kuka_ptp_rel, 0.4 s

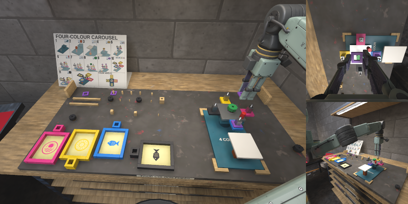R joints 76 111 -83 79 -70 100 95, 696 -312 201, 0 0 -100, -100 -2 0, 31. Torso joints 618. Base. Camera 239 5 553, 73 5 -68, 7 -100 0

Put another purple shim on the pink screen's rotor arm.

PTP_REL {A1 2.23, A2 -1.62, A3 -1.21, A4 -1.53, A5 -1.70, A6 -0.93, A7 -4.38}
GRIP(0.0)
